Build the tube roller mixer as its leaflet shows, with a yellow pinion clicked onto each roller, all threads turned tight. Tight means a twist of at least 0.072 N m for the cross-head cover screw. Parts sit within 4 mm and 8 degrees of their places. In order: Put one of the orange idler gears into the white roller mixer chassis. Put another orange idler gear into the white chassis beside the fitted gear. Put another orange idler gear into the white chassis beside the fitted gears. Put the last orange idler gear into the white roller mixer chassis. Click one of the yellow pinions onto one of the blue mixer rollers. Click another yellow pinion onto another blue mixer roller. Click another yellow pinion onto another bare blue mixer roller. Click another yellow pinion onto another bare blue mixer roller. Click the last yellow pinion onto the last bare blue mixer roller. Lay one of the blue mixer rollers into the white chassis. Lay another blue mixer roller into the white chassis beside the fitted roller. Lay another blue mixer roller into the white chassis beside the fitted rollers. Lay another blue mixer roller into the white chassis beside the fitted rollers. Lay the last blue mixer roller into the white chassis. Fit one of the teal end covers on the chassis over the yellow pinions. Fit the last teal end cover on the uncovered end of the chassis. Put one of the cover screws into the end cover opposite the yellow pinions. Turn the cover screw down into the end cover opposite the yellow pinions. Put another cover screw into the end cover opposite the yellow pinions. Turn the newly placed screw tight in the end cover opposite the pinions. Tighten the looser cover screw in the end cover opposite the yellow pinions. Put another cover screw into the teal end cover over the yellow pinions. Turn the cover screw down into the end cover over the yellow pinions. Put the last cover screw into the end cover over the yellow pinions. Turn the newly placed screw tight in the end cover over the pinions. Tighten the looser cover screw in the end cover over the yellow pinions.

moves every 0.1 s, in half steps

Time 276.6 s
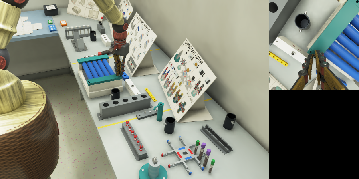C535 R484688557500600500417500556007e437542501

R504496492500626497500
R503496490500626500500
R501496492500626500500
R500496490500628500500
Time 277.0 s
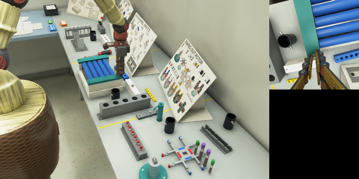C535 R485688556500600500489500599007e438542500

R498494491499628498500
R497494492502628499500
R495494494502628499500
R495494494500628500500
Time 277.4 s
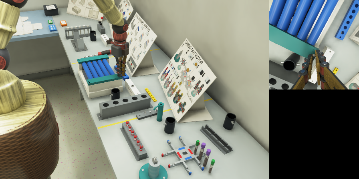C535 R484688554500600500570499572007e437541499

R494494495500628500500
R493494498500628500505
R493494498502628499500
R493494500502618499500
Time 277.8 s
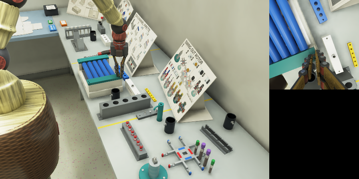C535 R483688554500600500600500492008e437541499

R496494501502578499500
R500496500502526499500
R502498496500458500500
R502498493500406500500
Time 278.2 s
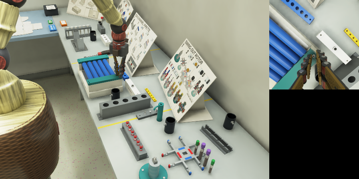C535 R483688554500600500595500469013e436540499

R505498496500378500500
R506496498500372500500
R506496501500372500500
R504496502500372500500
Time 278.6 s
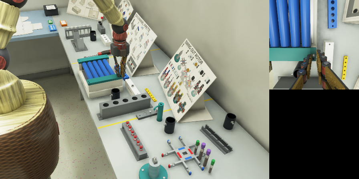C535 R484688554500600500586500552013e437541499

R502496503502372499500
R502496503502372499500
R502496503500372500500
R501498504499372498500
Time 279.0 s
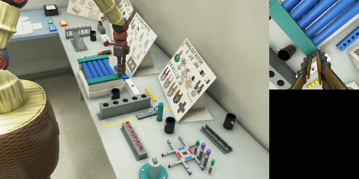C535 R485688555500600500515500599013e437542500

R498498504500372500500
R495498504500372500500
R494498502500372500500
R492496503500372500500
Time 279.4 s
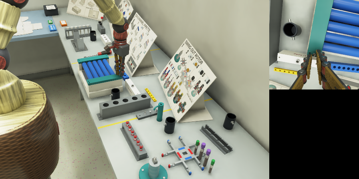C535 R485688557500600500433500574013e437542500

R490496500500372500500
R492496499500372500500
R490496497500372500500
R492496496500372500500
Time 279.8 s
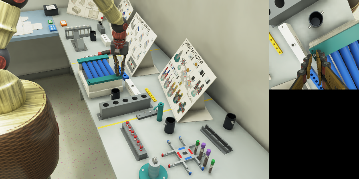C535 R483688557500600500400500496013e436542501

R492496496502372499500
R494498495502372499500
R494496492500372500500
R496498491500372500500
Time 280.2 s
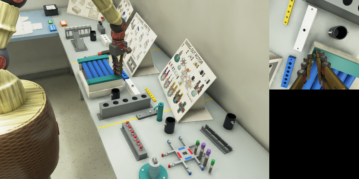C535 R482688557500600501431501428013e436541501

R498498491500372500500
R497496490500372500494
R500496490500372500500
R500498490500380500500
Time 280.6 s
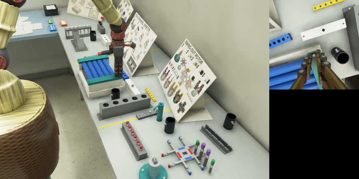C535 R481688555500600500523500403012e436541500

R500496493502420499500
R499496496502466499500
R498496497500494500500
hold
